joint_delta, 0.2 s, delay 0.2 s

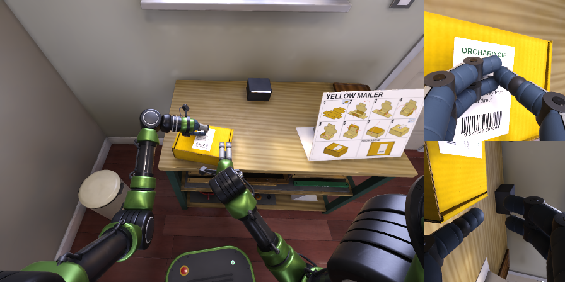R joints -35 -14 136 -22 -98 37, 479 -110 151, 94 -17 -31, 31 -5 95, 20, tips 0 -19 146, 12 17 146, -12 18 147. L joints -9 20 88 72 -86 84, 616 -46 104, 28 -58 -76, -33 -81 49, 0, tips 0 8 144, 12 -2 146, -12 -2 145. Torso joints 529. Base. Head -8 55. Camera 105 -10 764, 57 -8 -82, -14 -99 0

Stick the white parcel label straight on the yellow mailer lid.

R500500500500500500501t500500500i500500500m500500500 L503481505502501487500t500499500i500501500m500501500 B500500500
